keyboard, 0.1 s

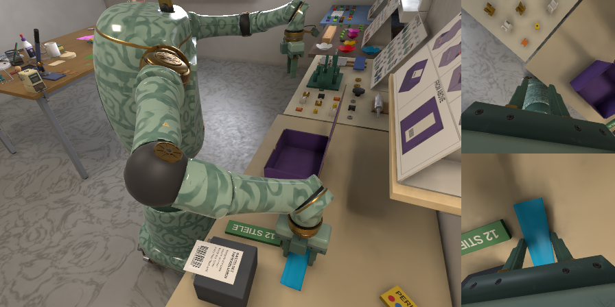R 125 601 340, 1 100 0, 91 -1 -42, 49. L 207 406 981, 1 100 -1, 9 -1 -100, 39. Base. Camera 1360, -4 63 78, 100 7 0

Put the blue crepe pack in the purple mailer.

R> a4 r12 w16 x3
